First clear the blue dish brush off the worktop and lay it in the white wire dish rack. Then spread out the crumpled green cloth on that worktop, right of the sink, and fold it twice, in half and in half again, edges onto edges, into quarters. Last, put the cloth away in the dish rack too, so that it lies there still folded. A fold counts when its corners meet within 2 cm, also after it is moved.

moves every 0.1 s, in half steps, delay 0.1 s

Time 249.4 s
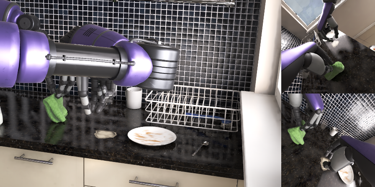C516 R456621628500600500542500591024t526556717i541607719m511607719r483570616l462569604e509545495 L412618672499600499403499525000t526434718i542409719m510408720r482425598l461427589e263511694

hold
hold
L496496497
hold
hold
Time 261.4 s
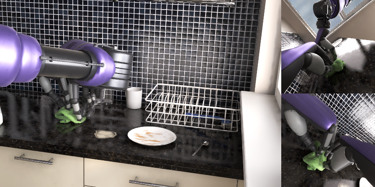C516 R440642669500600501542499591021t527559717i541606719m511605718r483570614l463569602e479555526 L421634677543589488414545524000t526433718i542409719m510407721r482425598l461427589e250533690

Rt500505499i500498499m500498499r500500495l501501496
R496498497m500498500r500500495l501501496
Rt500499500i500499500m500500501r500501495l501501496
R507498496t500497501i500501501r500501495l500501496 L498494496499498503500
R517500493t500496501r499502498l500500498 L503492494501494506500
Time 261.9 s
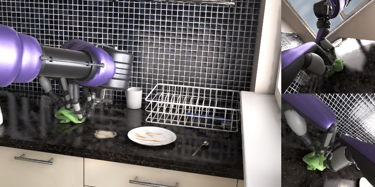C516 R441642669500600501542499591015t527562716i541605719m511604719r483571606l463571595e480555526 L421634677543590488414545524000t526433718i542409719m510407721r482425598l461427589e251532690

R528500492r499501501l500499501e504508498 L512494489503490510500e558458528
R533500490r499501503l500499503e514516484 L521492489504488512500
R535498489r500500504l501499504 L527492491504488512500
R538502487r500500504l501499504 L532496492505488513500
R537496489r500499504l501499503 L536494490506490511500
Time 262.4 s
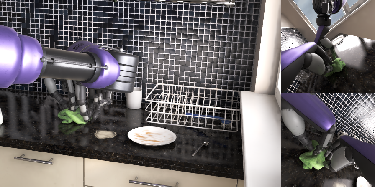C516 R450642667500600501542499591018t527560717i541605719m511604719r483571609l463569599e485555522 L428635676535593493408536515000t526433718i542409719m510407721r482425598l461427589e266517696

R539498489t500499500l501499503 L529502487506492511500e636408526
R537498489r500500502 L528506488503492510500e632420519
R537498489r500500502 L533504485501496506500e628442512
R539498489l500500501 L535508484503498505500e624454508
R537498489 L536506486503498505500e619462503
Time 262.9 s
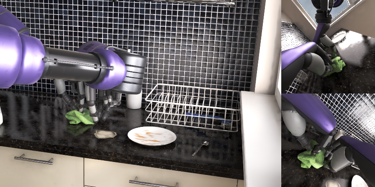C516 R461642664500600501542499591019t526559717i541605719m511604719r483571613l463568602e490555517 L437637673528596496405528510000t526434718i542409719m510407720r482425598l461427589e293496699

R536498490 L536506488503498505500e619470499
R537498489 L536506488502498504500e611480496
R533500490 L533508490502498504500e595488496
R528498492r500500501 L527508491502498504500e580498497
R515498494l501500501 L512506494
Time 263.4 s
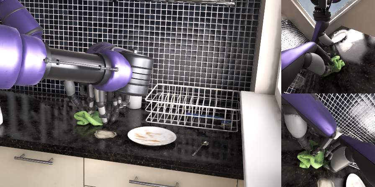C516 R471642662499600501542499591019t526559717i541605719m511604719r483571613l462568602e494555513 L446638671523597497403523508000t526434718i541410719m510407720r482425598l461427589e315486697

hold
Rt500498501i500502500m500503500r500500502l501500502 L496506497
Rl500500501
R499498498
R501494497 L496504500
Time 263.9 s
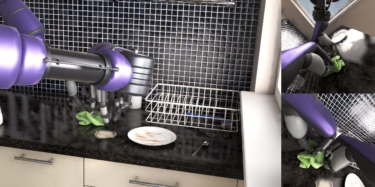C516 R471642662500600501542499591023t526557718i541607719m511606719r483571616l463568604e494554512 L447638671524597498403524508000t525434718i541410719m510407720r482425598l461427589e317485697

R499478494 L491500500
R498460488 L485496501
R494450476 L479494502501502502500
R488450464 L474492502500504504500
R480454445 L469492501500506509500
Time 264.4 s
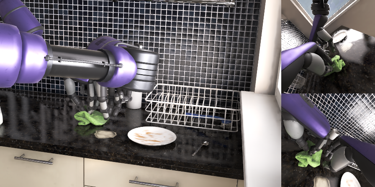C516 R471633657500600503542498591024t526557718i541607719m511607719r483571616l463568604e499549509 L444637671523597498403523509000t526434718i542409719m510407720r482425598l461427589e313484696

R474456432e528492467 L467492501501506511500
R469462424e527496466 L469494501501506511500
R466472418 L470496500502506508500
R465480419 L472498503501504506500
R466486423 L475500504501504506500
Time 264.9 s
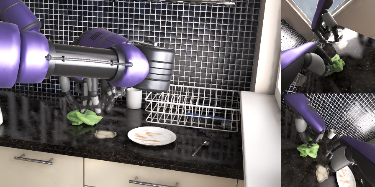C516 R463623637501600505542495590024t526557718i541607719m511607719r483571616l463568604e509546496 L436636672516599498402516515000t526434718i542410719m510407720r482425598l461427589e308480695

R471490436 L480500501
R481494456 L485500501502502504500
R490498476
hold
hold
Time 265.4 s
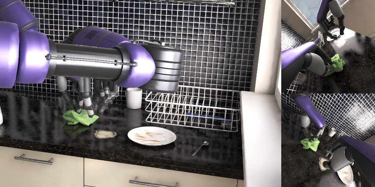C516 R459622627500600503542497591024t526557718i541607719m511607719r483571616l463568604e512545491 L433636672514599498402514517000t526434718i542410719m510407720r482425598l461427589e307480695

hold
R497498499 Lt503475492
Lt502484495i498504498m500505496r500501503l501501503
Lt501500498i500489501m501492498r500501507l501502506
Lt500511499i499491498m501484499r500504514l502505510
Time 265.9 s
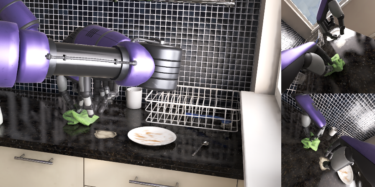C516 R459622627500600501542499591024t526557718i541607719m511607719r483571616l463568604e511544492 L433636672513599498402514517001t526433717i541407719m511405719r482426601l462428592e307479694

Lt500514500i499488499m500484500r500502508l501503511
Lt500515501i500484500m500486501r500501504
Lt500505501i501484502m500496501r500500504l501500503
Li501493501l501500502
Lt500498500i501501500m500502500
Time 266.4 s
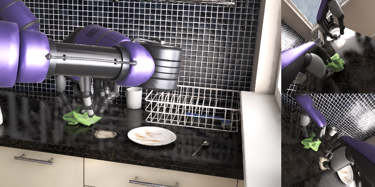C516 R459622627500600501542499591024t526557718i541607719m511607719r483571616l463568604e511544492 L433636673513599498402513517034t526448718i541386719m511388720r483428613l463432603e307479694

Lt500495499i500502500r500501502
Lt501492499i500502500m500502499r500501497l501499497
Lr500500495l501499495
Lt500495499
Lt500499500m500501500r500499495l501499496
